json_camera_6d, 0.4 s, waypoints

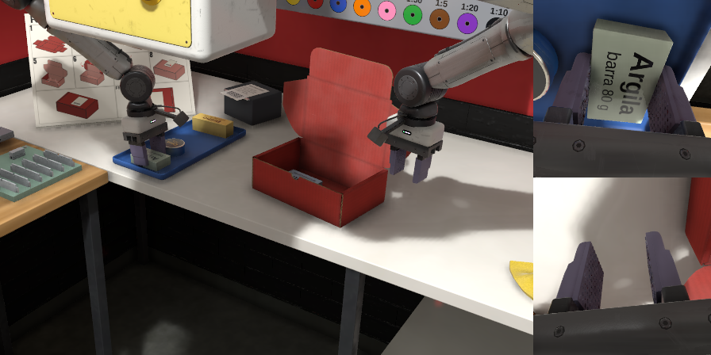R 271 -14 1308, -3 89 45, -74 -33 59, 40. L -273 -51 1600, 9 92 38, -54 36 -76, 50. Camera 701, 3 -89 -45
{"right": {"position": [0.271, -0.014, 1.308], "rotation": [-0.671, 0.316, -0.671, -0.741, -0.327, 0.587], "gripper": 0.040}, "left": {"position": [-0.273, -0.051, 1.600], "rotation": [0.834, 0.140, -0.533, -0.545, 0.362, -0.756], "gripper": 0.050}}

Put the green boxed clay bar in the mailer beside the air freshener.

{"right": {"position": [0.271, -0.014, 1.308], "rotation": [-0.671, 0.316, -0.671, -0.741, -0.327, 0.587], "gripper": 0.040}, "left": {"position": [-0.272, -0.061, 1.595], "rotation": [0.834, 0.141, -0.533, -0.544, 0.363, -0.756], "gripper": 0.047}}
